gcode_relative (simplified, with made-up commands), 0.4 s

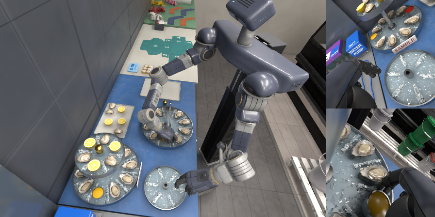R 381 71 48, 0 0 -100, -91 42 0, 59, tips 15 10 124, 24 83 125, 6 83 125, -10 41 65, -22 40 58. L 394 390 188, 0 0 -100, -94 34 0, 96, tips 15 12 123, 23 -106 124, 6 -106 125, -10 -40 71, -21 -39 71. Base. Camera 632 580 910, -27 -63 -73, -94 32 6

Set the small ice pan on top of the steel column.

T1 G91 G1 X-0.1 Y0.1 Z3.4
T1 M100 (ring) 0.0 -0.9 0.3
T2 G91 G1 X2.5 Y-3.1 Z-3.9
T2 M100 (ring) -0.6 -0.9 -3.0
T2 M100 (little) -0.2 0.1 -1.3
